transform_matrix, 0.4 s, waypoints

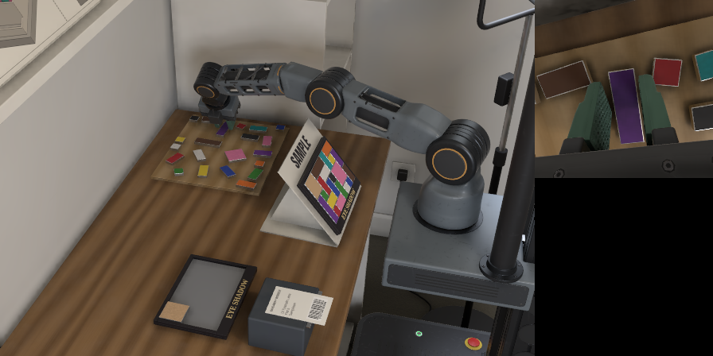R 672 -263 35, -3 -47 -88, -100 6 1, 28. Base. Camera 110 1479 1111, 20 -80 -57, -97 -25 1
matrix: -0.047 -0.998 -0.033 0.672 -0.881 0.057 -0.470 -0.263 0.471 0.007 -0.882 0.035; gripper: 0.028
base: 0.000 0.000 0.000

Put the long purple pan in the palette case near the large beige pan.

matrix: -0.048 -0.998 -0.032 0.672 -0.881 0.057 -0.470 -0.263 0.471 0.006 -0.882 0.030
